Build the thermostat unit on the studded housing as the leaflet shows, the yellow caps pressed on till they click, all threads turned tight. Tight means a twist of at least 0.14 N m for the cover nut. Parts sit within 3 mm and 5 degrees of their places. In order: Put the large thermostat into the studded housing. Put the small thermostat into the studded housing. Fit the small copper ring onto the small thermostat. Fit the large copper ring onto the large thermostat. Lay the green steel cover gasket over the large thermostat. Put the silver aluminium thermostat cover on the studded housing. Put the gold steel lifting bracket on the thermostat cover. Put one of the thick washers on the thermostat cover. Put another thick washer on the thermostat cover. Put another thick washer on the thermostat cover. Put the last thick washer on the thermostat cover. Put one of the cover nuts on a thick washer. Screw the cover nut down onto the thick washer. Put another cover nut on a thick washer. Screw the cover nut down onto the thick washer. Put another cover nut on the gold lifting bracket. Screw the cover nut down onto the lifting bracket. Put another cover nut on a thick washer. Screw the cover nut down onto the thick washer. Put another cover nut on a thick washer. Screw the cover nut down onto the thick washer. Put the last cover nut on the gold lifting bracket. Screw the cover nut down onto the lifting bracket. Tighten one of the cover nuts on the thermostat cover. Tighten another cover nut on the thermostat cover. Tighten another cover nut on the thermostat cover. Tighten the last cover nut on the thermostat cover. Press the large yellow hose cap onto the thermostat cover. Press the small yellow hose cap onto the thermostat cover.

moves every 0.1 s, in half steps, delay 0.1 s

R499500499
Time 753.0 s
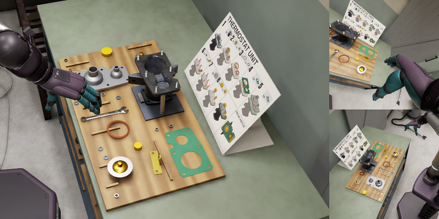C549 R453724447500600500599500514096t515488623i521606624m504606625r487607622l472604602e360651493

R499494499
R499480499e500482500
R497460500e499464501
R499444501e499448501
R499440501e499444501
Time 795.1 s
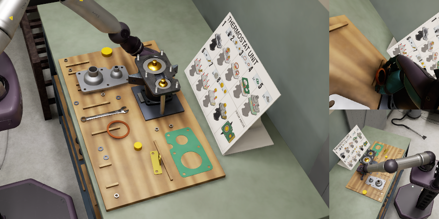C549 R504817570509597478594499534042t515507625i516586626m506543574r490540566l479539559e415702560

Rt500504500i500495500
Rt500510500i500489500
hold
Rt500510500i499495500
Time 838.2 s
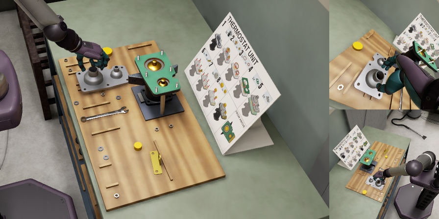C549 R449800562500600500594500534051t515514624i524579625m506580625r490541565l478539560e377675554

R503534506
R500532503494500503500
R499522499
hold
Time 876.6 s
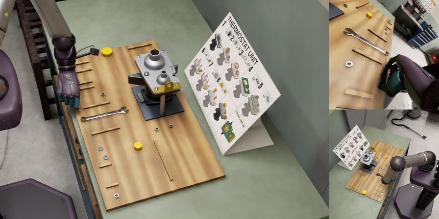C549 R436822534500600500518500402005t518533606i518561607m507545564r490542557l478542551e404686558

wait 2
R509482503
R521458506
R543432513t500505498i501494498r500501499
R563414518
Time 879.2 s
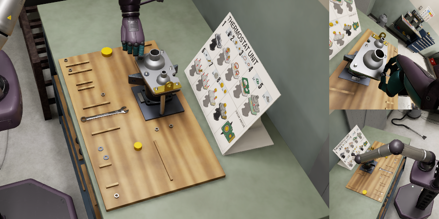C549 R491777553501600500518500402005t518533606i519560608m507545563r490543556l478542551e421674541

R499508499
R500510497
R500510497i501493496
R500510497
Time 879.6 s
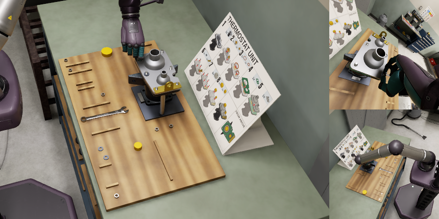C549 R491779553500600500518500402005t518533606i519560608m507545563r490543556l478542551e422674542

R499508499t500504498i501495497
R497506497t500501499i500498499
Rt500499500i500501500
Rt500496501i500504500
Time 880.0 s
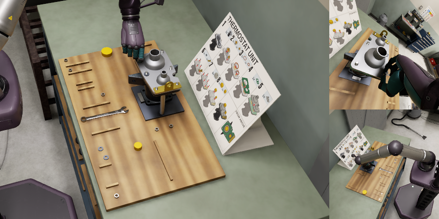C549 R491780553501600500518500402005t518533606i518560608m507545563r490543556l478542551e422675542

Rt500495501i500505500
R500498497t499497500i499505500m500499504r500499504l501498502
Rm500498507l500499503
Ri499501500m500498508r500498507l501498506
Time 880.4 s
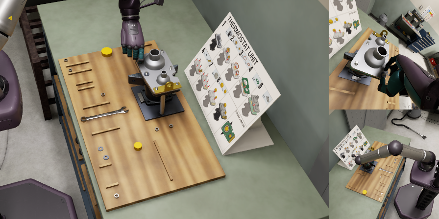C549 R491780553501600500518500402012t518528607i518565608m507544565r490542558l478541552e422675542

Rm500500506l500499504
Rm500501504r500500503
Rm500501503r500500502l500500502
Rr500500502l501499502
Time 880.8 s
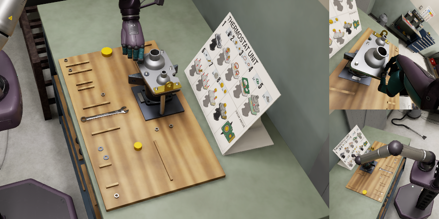C549 R491780553500600500518500402012t517528606i517566608m507544574r490541564l478539558e422675542

Rl500500502
Rr500500502l500500502
Rl500500501
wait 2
R498462496500490500500t500498500i500502500
R495428487501478501500
R487418449507456501500
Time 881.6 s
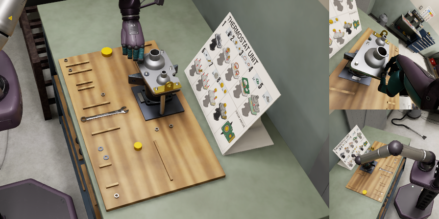C549 R491778553500600500521500402013t517527606i517567608m507544574r490541566l478539560e420672541

R476436406513438501500
R468466376520424502500
R465486368523416502500
R464502372527414501500
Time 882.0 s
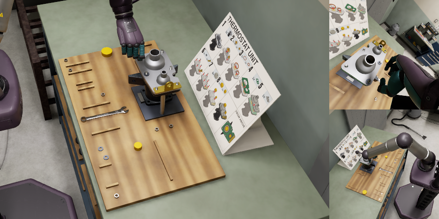C549 R487768539498600507553507415015t517526606i517568608m507544574r490541566l478539560e411654524

R465512379527414498500
R465524385525414494500
R468538391522414488500
R470556395517414485500
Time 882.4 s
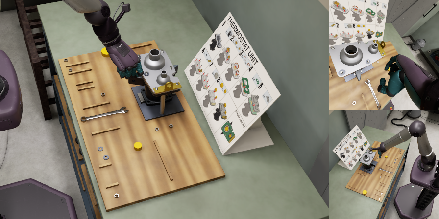C549 R482770519492598519587516453015t517526606i517568608m507544574r490541566l478539560e409645505

R469572399511416483500
R467590398499418480500
R464604395489424479500
R464614389478444479500
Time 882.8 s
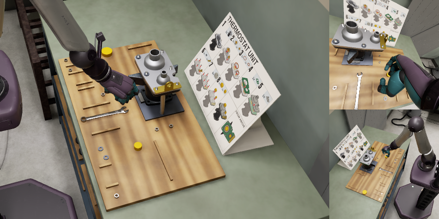C549 R477781505491597521599510494015t517526606i517568608m507544574r490541566l478539560e419649504

R466618388473468482500e646644558
R466616388474488487500e636656543
R470612395479496491500
R475602413487500493500
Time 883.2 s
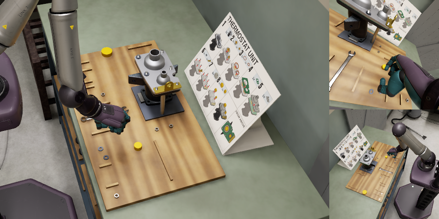C549 R471802484498600505598501518015t517526606i517568608m507544574r490541566l478539560e448677514

R481590435493500496500
R486560462
R492532482
hold
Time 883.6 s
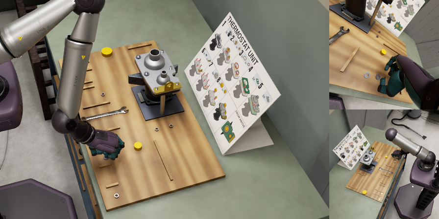C549 R469816473500600500598500518015t517526606i517568608m507544574r490541566l478539560e459693511

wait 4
R500498500
hold
hold
R497512506
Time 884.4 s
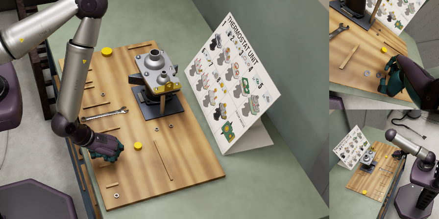C549 R468817473500600500598500518015t517526606i517568608m507544574r490541566l478539560e459693511

R496524513
R496532513
R497530509
R497520503
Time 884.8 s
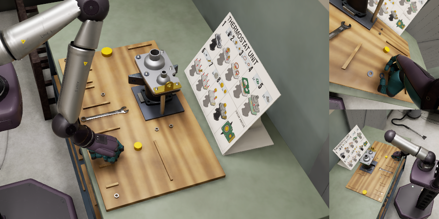C549 R468820475500600500598500518015t517526606i517568608m507544574r490541566l478539560e459696512

hold
R497504500
Rt500505500i500496501
hold
hold
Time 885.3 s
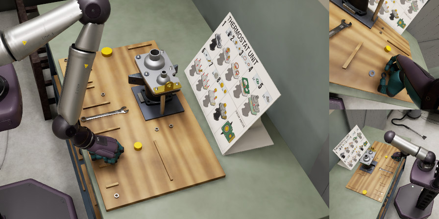C549 R468822475500600500598500518012t517528606i517567607m507544574r490541566l478539560e460698512

Ri500495500
hold
Rt500501500i500495500
Rt500496500i500496500
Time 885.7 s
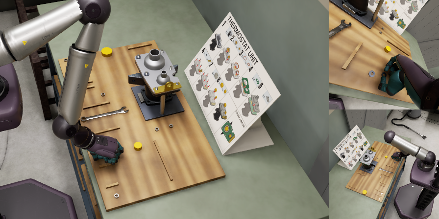C549 R469822475500600500598500518007t517532606i518563607m507544574r490541566l478539560e460698512

Rt500497500i500498500
Rt501500500r500500499
Rt501505499i501497499m500500497r500500497l501500497
Rt501505498i501496498
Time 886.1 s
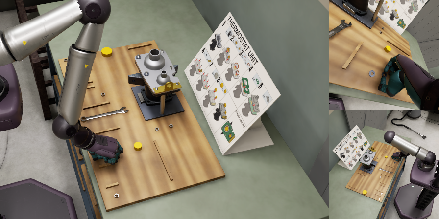C549 R468822475500600500598500518008t517530606i518562607m507544574r490541566l478539560e460698512

Rt501505498i501495498m500500497r500500497
Rm500500497r500500497l501501497
Rt500504499i500496499m500500497
Rm500500497r500500497
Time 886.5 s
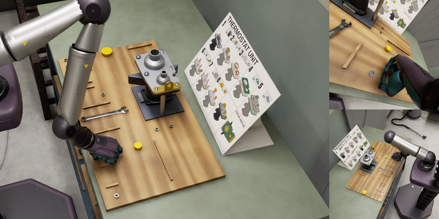C549 R468822475500600500598500518005t518533605i518561606m507544570r490541562l479539556e460699512

Ri501495499m500500497r500500497l500500498
Rm500500497l500500498
Rm500500497r500501497l500500498
hold
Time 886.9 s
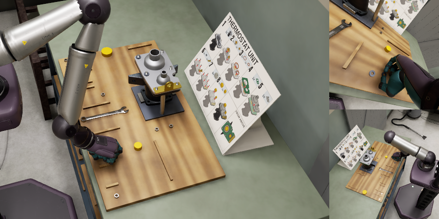C549 R468822475500600500598500518005t518533606i518561607m507544566r490541559l479540553e460698512

Rt500505498m500501498l500501499
hold
R499490504m500501498r500501499l500501499
R503470511e481466515
R512444528e461432527
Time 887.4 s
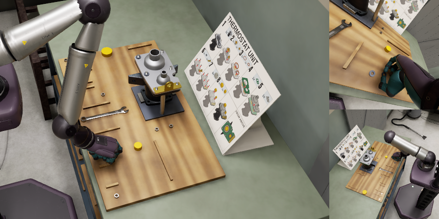C549 R469821476500600500598500518005t518533606i519561607m507545563r490542556l478541551e459697513

R521422545e437400534
R532404566
R541392582i501494498r499501499l500501500
R545382592
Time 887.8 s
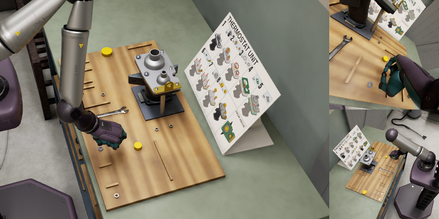C549 R472809483500600500598500518005t518533606i519561608m507545562r490542556l478541551e452684517

R548378598
R550376599
R550376602
R550376602
